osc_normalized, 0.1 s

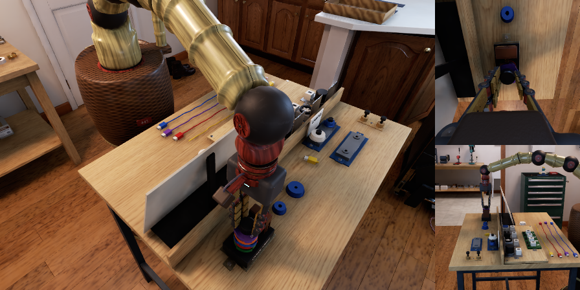R 852 47 111, 0 0 -100, 95 32 -1, 32. Base. Camera 1081 -153 612, -64 35 -68, 49 87 -1

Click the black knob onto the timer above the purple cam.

[0.000, 0.000, -0.007, -0.004, -0.018, 0.000, 0.70, 0.000, 0.000, 0.000]
